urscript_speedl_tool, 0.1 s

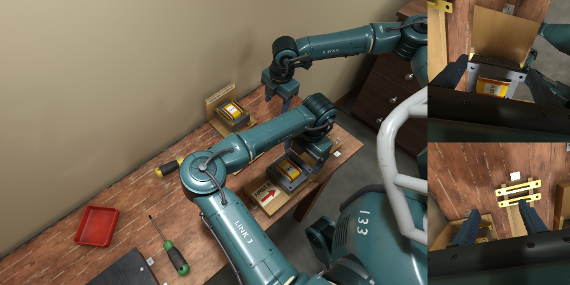R 142 692 586, 0 100 0, 61 0 -79, 62. L 189 697 387, 0 100 -1, 62 -1 -79, 95. Base. Camera 787, -8 84 54, 100 9 0

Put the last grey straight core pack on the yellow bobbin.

speedl(in_tool([0.000, 0.000, 0.000, 0.00, 0.00, 0.00]), a=5) # right
rq_move(111) # right
speedl(in_tool([0.000, 0.000, 0.000, 0.00, 0.00, 0.00]), a=5) # left
rq_move(55) # left
set_base([0.000, 0.000, 0.00])
